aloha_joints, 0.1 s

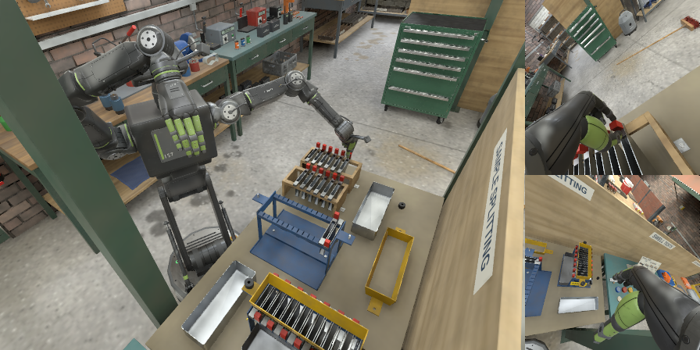R joints 143 11 -89 74 -76 98 -116, 427 10 625, 0 0 -100, 100 0 0, 96, tips 15 -12 123, 21 106 124, 4 106 125, -13 107 122, -28 104 102. L joints 23 100 -64 75 70 -63 113, 198 773 125, 0 0 -100, 49 -87 0, 10, tips 15 -29 124, 15 -63 126, 7 -44 74, -10 -40 66, -21 -39 59. Torso joints 455. Base. Camera 1046 -87 1024, -68 31 -67, 45 89 -5
[0.407, 1.746, -1.116, 1.312, 1.219, -1.093, 1.974, 0.10, 0.015, -0.029, 0.124, 0.015, -0.063, 0.126, 0.007, -0.044, 0.074, -0.010, -0.040, 0.066, -0.021, -0.039, 0.059, 2.488, 0.192, -1.556, 1.285, -1.332, 1.707, -2.029, 1.00, 0.015, -0.012, 0.123, 0.021, 0.106, 0.124, 0.004, 0.106, 0.125, -0.013, 0.107, 0.122, -0.028, 0.104, 0.102, 0.455, 0.000, 0.000, 0.000]

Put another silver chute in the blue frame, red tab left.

[0.407, 1.746, -1.116, 1.312, 1.218, -1.093, 1.974, 0.04, 0.015, -0.032, 0.124, 0.015, -0.058, 0.126, 0.007, -0.044, 0.074, -0.010, -0.040, 0.066, -0.021, -0.039, 0.058, 2.488, 0.192, -1.556, 1.285, -1.332, 1.707, -2.029, 1.00, 0.015, -0.012, 0.123, 0.021, 0.106, 0.124, 0.004, 0.106, 0.125, -0.013, 0.107, 0.122, -0.028, 0.104, 0.102, 0.455, 0.000, 0.000, 0.000]
